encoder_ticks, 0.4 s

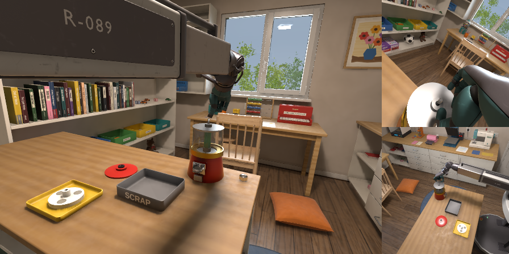R joints 14 91 197 25 -61 -24, 811 -89 243, -3 21 -98, 99 13 0, 21, tips 16 20 105, 17 76 105, 6 37 87, -9 31 79, -19 32 71. Torso joints 701. Base. Camera 82 -237 380, 93 28 -24, 30 -95 4
2203,3086,197,2335,1354,1778,21,16,20,105,17,76,105,6,37,87,-9,31,79,-19,32,71,701,0,0,2048

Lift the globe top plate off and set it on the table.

2202,3079,197,2336,1361,1777,21,16,21,106,17,76,105,6,37,87,-9,31,77,-18,32,71,701,0,0,2048
